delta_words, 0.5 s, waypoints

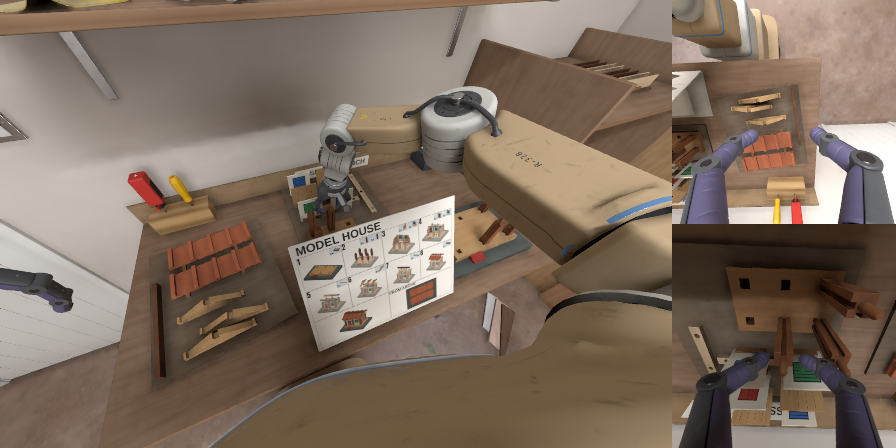R -16 514 492, -9 97 24, -93 0 -36, 34, tips 0 -25 146, 0 25 146. L -380 278 87, 0 100 0, -93 0 -37, 60, tips 0 38 146, 0 -38 147. Base. Head -21 50. Camera 644, 0 77 64, 100 0 0

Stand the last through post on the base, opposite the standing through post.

R down 8 near 1 tipaway 0 close 7t500504500i500496500 L right 0 tipaway 0 open 1t500500501i500499500 B500500500
